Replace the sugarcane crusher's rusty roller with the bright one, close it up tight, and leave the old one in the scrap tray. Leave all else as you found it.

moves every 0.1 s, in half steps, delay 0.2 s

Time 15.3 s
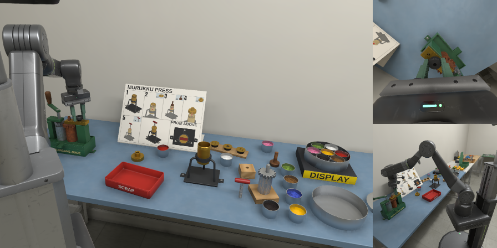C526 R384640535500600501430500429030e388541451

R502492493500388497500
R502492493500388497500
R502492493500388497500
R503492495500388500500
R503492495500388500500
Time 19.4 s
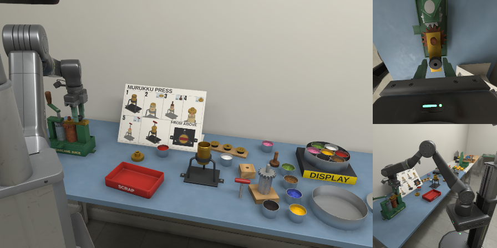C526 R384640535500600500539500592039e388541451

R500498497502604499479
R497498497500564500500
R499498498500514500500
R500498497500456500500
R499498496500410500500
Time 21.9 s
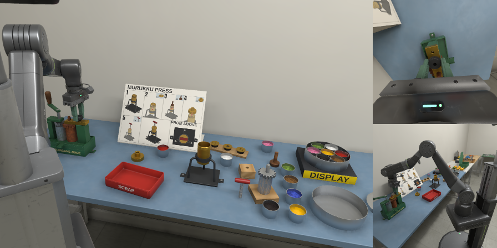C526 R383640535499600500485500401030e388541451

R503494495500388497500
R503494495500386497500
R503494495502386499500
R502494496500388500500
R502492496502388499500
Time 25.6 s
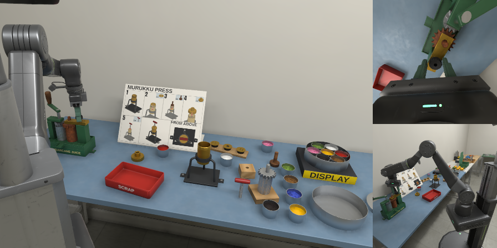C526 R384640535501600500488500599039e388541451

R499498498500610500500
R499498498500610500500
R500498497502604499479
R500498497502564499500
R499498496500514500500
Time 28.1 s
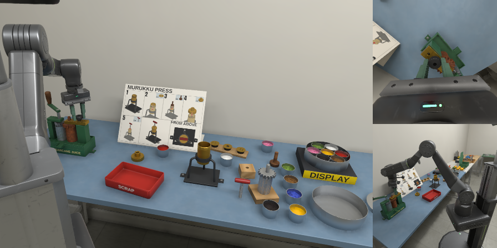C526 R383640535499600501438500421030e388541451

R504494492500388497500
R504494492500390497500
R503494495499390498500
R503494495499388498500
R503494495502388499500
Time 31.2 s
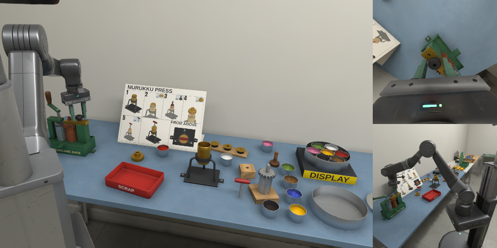C526 R384639535500600500414500449039e388541451

R500500497500608500500
R500498497500606500500
R499498498502606499500
R499498498502608499500
R499500496501608502500
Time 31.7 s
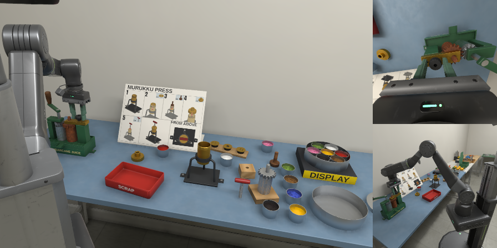C526 R384639535500600499411500545039e388541451

R500498497501606502500
R500498497500606500500
R499498498500600500479
R499500498500562500500
R500498497500514500500
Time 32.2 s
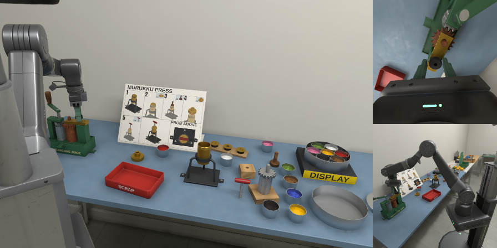C526 R384639535500600500490500600039e388541451

R501498494500456500500
R501498494500410500500
R501496494500390500500
R501496494500386500500
R501496494500386500500
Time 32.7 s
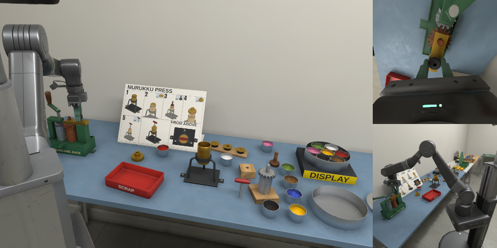C526 R384639535500600500465500594030e388541451

R501496494500388500500
R501496494500388500500
R501496494500386500500
R501494494500386500500
R501494494500386500500
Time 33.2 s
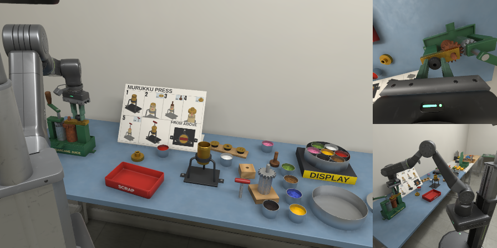C526 R384639535500600500402500518030e388541451

R501494494500386500500
R501494494500386500500
R501494494500386500500
R501496494499388498500
R499496496499388498500
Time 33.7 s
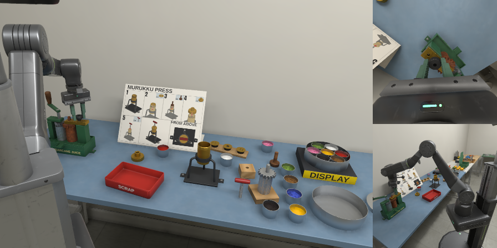C526 R384639535500600500428500431030e388540451

R499498496500394500500
R501498494500432500500
hold
hold
hold
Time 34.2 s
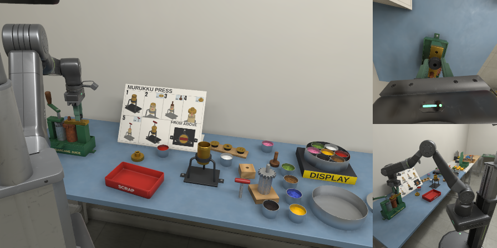C526 R384639535500600500511500401030e388540450

R499484496
R498468491
R496456480500512500500
R495454463500528500500
R489454436500546500500
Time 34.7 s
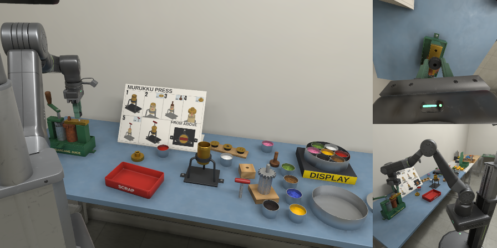C526 R384633533500600500508500400030e389538448

R487460415500562500500
R487480412500564500500
R487506422500560500500
R491542442500560500500
R494568461500562500500
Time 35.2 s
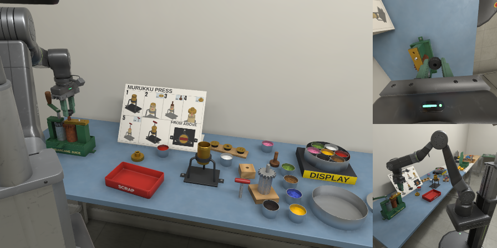C526 R381627513500600501457501410030e390527430

R496588470498566501500
R497598471498568501500
R497602471500570500500
R496602470502570499500
R497602471500568500500
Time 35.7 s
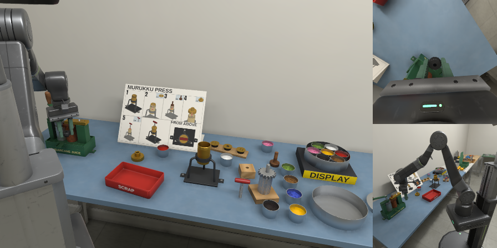C526 R380651505500600500412500452030e387531436

R498600476500560500500
R497590484500538500500
R498574491501516502500
R502550496
R503528497
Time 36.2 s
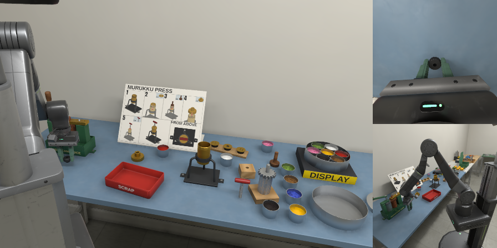C526 R379675500500600499400500492030e382539446

hold
hold
R499500498502500499520
hold
R499500498500500500500
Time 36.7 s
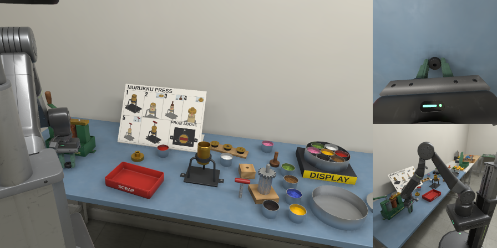C526 R379680500500600500400500493030e380543451

hold
hold
hold
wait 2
R502484499
R502464499500502500500
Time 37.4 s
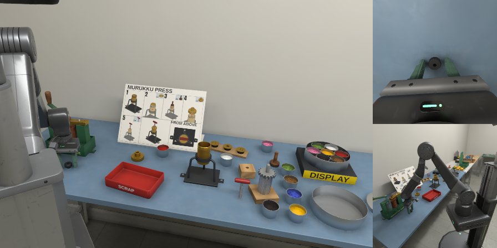C526 R379680500500600500400500493050e380543451

R500438503498514504500
R499418508498530507500
R500406516496550511500
R498400520493568516500
R498396525493576519500
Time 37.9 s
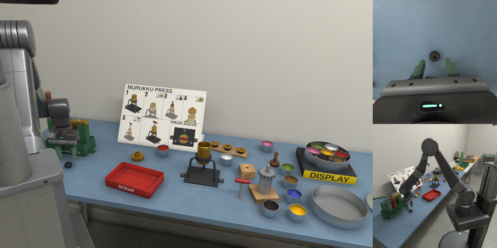C526 R379666501497600499400497509050e386534442

R498394525493578519500
R498394525493580519500
R497396528493578519500
R501414536491572518500
R503438544490568516500
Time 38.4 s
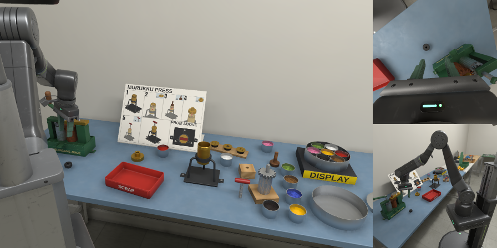C526 R378637508479598501434485573050e394527430

R505470566487568519500
R507498583484568521500
R506524586479564522500
R505540571481558521500
R503554547487540513500
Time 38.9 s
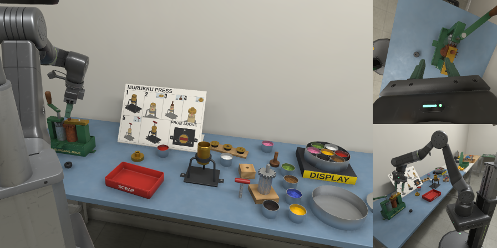C526 R379628526465593507495490599050e397532440

R502560524495522507500
R501552507
R502538499500502500460
R500520497500500500460
R500506497500500500460
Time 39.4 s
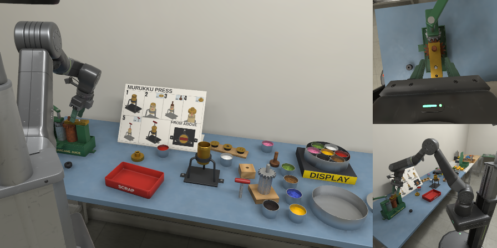C526 R380642536459591509521500598050e398539451

R499498496
hold
R499498496500500500468
hold
hold
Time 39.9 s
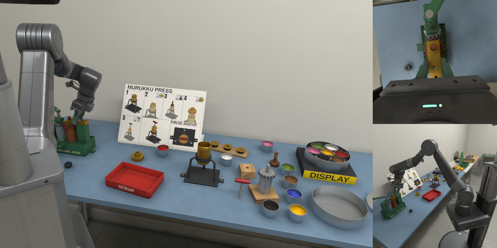C526 R380644536459591509521500598032e398540452

R499488496
R499476496
R499458496
R498448494
R491452489
R482464478
R465484458
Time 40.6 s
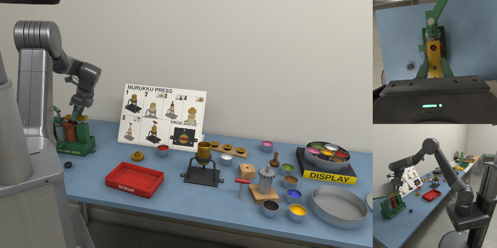C526 R380637536459591509522500598032e398537448

R449496438
R437496425
R434496420
R440510428
R449528438
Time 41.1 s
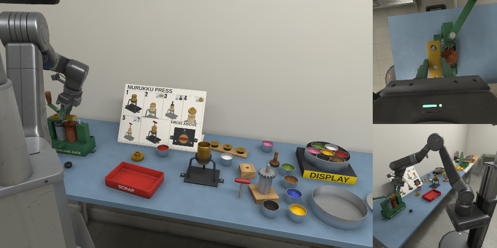C526 R368633521459591509521500598032e393529435

R460558452
R468582462
R472594466
R475594466
R478596467
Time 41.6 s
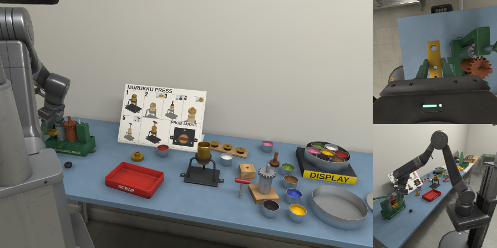C526 R356648507459591509521500598032e387531436

R480594473
R489586483
R496572493
R502548496
R502524496
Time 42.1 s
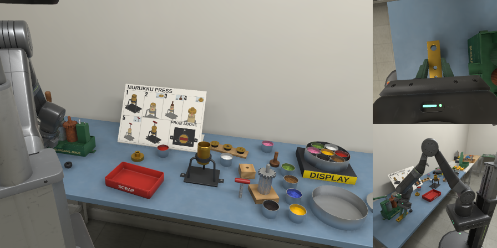C526 R351674501459591509521500598032e380541449

R500508497
hold
hold
hold
R500502497500500497518
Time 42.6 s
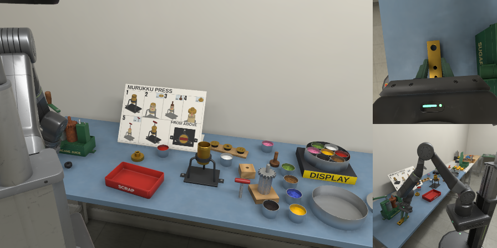C526 R351679501458590509521500598032e379543451

hold
hold
hold
hold
hold
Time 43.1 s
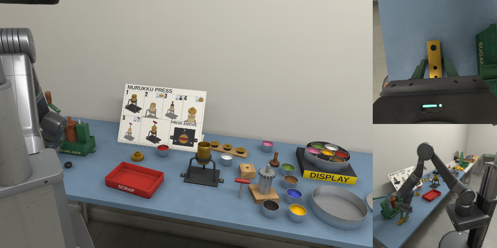C526 R351680501459591509521500598050e379544451

hold
hold
R500486500
R500468500
R504440505500504500500
R508418509500510500494
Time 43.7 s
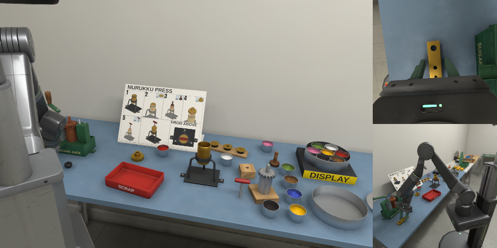C526 R351677501459591509521500598050e379542449

R511404517500514500500
R514400523500518500490
R515400527500520500500
R515398527500520500496
R515398524499520498500
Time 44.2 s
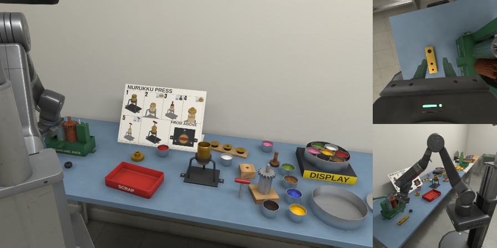C526 R354652506461591515535500594040e386530434

R515400524499520498497
R517412530500520500500
R522428539503520500500
R531456553503520500500
R537484566500518500500
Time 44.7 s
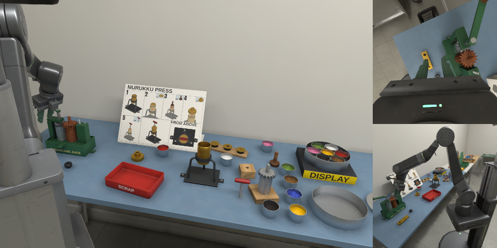C526 R358627515464591522552500585033e391524424

R539506569500516500500
R536518561501514502500
R528520549501512502500
R521520537501510502500
R517516527503508500500
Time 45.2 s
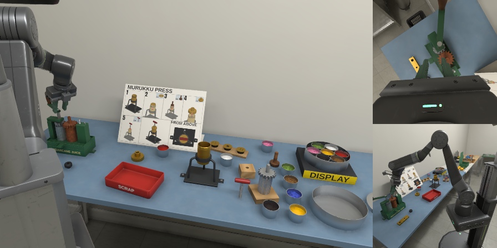C526 R367628532467591527564500577033e392529435

R513512518502506499500
R509508514500504500500
R505504509
R503502503501502502500
R503500500
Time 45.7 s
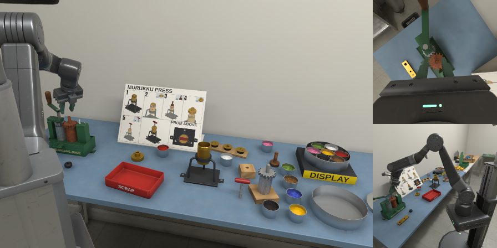C526 R370632538468590528567500574033e392532439

hold
hold
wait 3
R499510498
R499524498502500499500
R499540498
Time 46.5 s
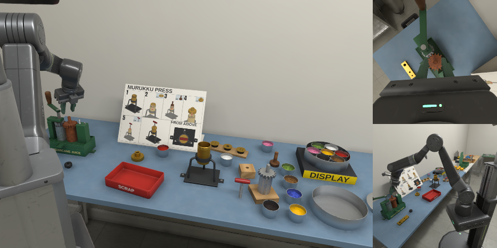C526 R371633538468590529568500573033e392533441

R499548498
R502542499
R500528497
R500512497500500500500
hold
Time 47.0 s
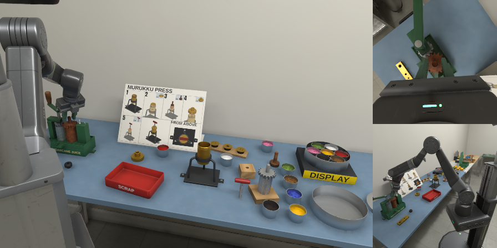C526 R371644539469590530568500573033e391536445

hold
R500498497500500500467
hold
hold
hold
hold
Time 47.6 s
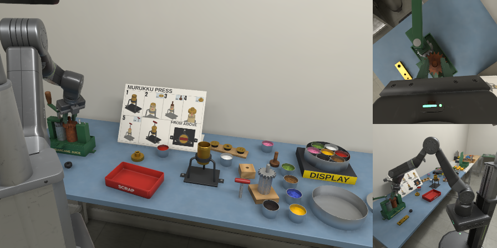C526 R371644538469590529568500573018e391536446

hold
R500486497
R500474497
R500456497
R501446494
R500452482
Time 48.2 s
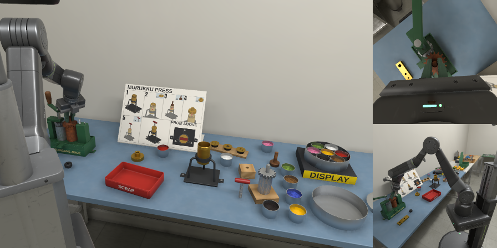C526 R370641539469591529568500573013e391535444

R499454464
R497464437
R500474419
R525486417500498500500
R555490428500496500500
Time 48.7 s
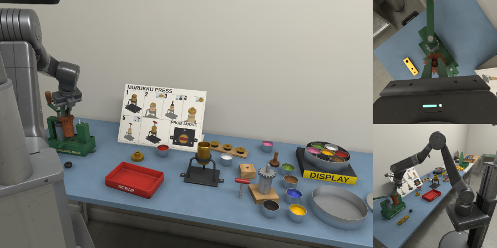C526 R371633527469590529568500573013e393527432

R581494438500496500500
R592496442500496500500
R596496444500494500500
R595494442
R595492442501496502500
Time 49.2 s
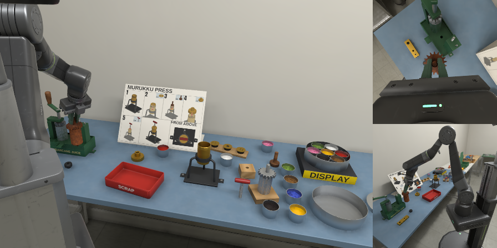C526 R389633511468591528565500576013e400523422

R595492442503494500500
R596490441502494499500
R596488441500496500500
R595488442500496500500
R595492442500496500500
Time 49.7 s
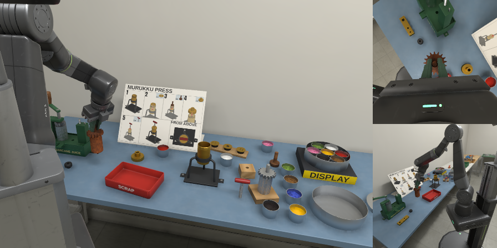C526 R417633495466590526561500579013e410520412

R595494442500494500500
R595494442
R595498442501496502500
R593500443501494502500
R589500447
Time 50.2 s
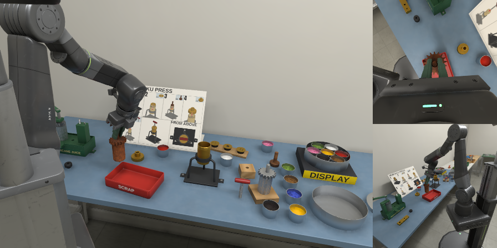C526 R443633480465590525558500581013e418520409

R577500452500496500500
R556498464
R539498475500498500500
R523496486
R512494493
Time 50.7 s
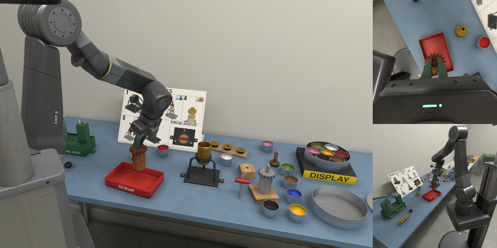C526 R461635470465590524555500583013e427521410

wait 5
R499492498
hold
R499492498
hold
hold
R496504501496500493500
R494518502490500485500
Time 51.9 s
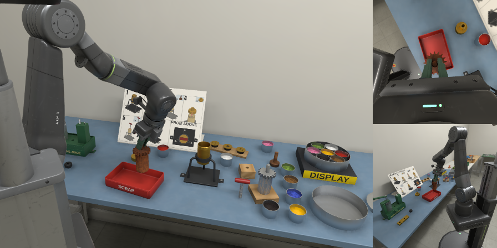C526 R463635469464590524555500583013e427521411

R490532503484498477500
R491544502481500474500
R493550501486500480500
R497548497491500486500
R499536498
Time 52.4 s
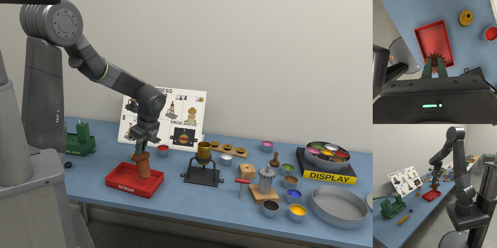C526 R461645471482598512555500584013e425523417

R493522501496500495500
R479514509496500495500
R465512521494500492500
R456520526494500492500
R455526527496500493500
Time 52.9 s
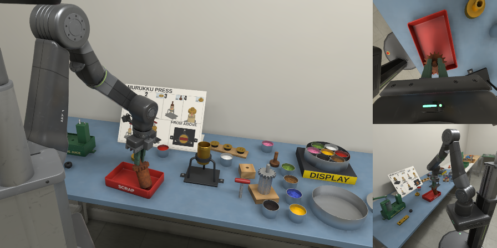C526 R459654472489599507555500584014e424525424

R456530526496500493500
R461532525495500494500
R462538524495500494500
R467542520496500493500
R473542515496500493500
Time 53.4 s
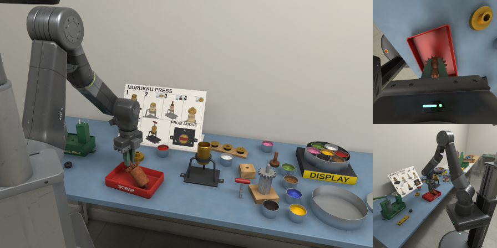C526 R449661479498600502555500584014e419528432

R481540511495500494500
R487532506496500495500
R491522502
R496510498500498500500
hold
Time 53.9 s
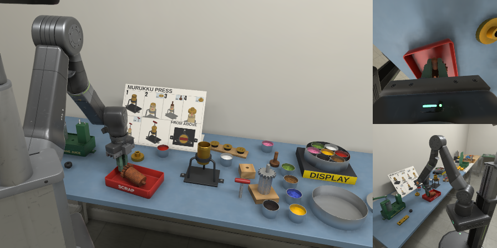C526 R442672484506600496555500583014e415535444

hold
hold
R502504496500500500514
hold
R502502496501500502500
hold
